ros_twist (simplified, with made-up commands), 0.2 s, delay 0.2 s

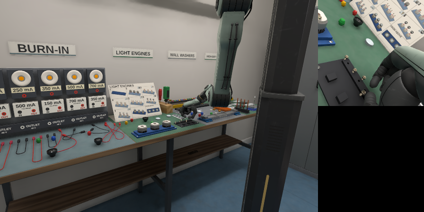R 364 -390 830, 11 0 -99, 99 1 11, 3, tips 22 41 129, 24 72 131, 8 52 90, -13 49 79. Base. Camera -24 826 1233, 44 -86 -24, -89 -46 2

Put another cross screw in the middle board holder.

twist: {linear: {x: 0.002, y: 0.003, z: -0.020}, angular: {x: 0.00, y: 0.00, z: 0.00}}
gripper: {position: 0.003}
thumb: {thumb_x: 0.000, thumb_y: 0.000, thumb_z: 0.000}
index: {index_x: 0.000, index_y: 0.000, index_z: 0.000}
middle: {middle_x: 0.000, middle_y: 0.000, middle_z: 0.000}
ring: {ring_x: 0.000, ring_y: 0.000, ring_z: 0.000}
cmd_vel: {linear: {x: 0.000, y: 0.000}, angular: {z: 0.00}}
